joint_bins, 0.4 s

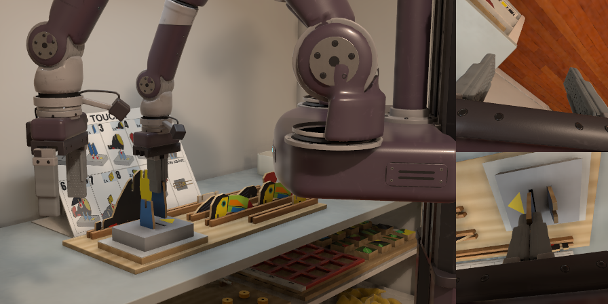R joints 15 33 35 90 -1 22 20, 431 -287 923, -1 0 -100, 56 83 -1, 5. L joints -2 26 22 98 0 34 2, 452 175 1017, 0 0 -100, 0 100 0, 94. Torso joints 801. Base. Camera 73 1065 1267, 15 -97 -19, -99 -15 0

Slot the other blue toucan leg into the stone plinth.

128 130 128 127 128 128 128 0 128 128 128 128 128 128 128 255 128 128 128 128
